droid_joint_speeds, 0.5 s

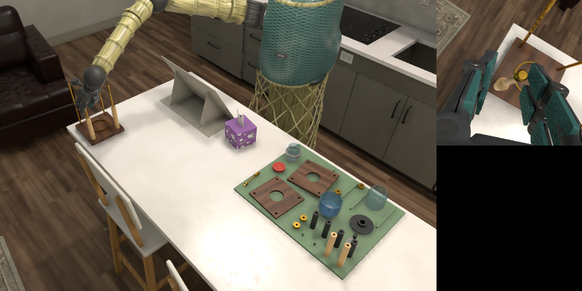R joints 115 41 34 62 94 78 -69, 894 -667 227, -6 -54 -84, -99 11 0, 40. Torso joints 764. Base. Camera 1836 508 1250, -65 -34 -67, -47 88 1

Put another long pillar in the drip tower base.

[0.19, -0.02, 0.02, 0.02, -0.03, 0.08, -0.22, 0.65, 0.000, 0.000, 0.000, 0.000]
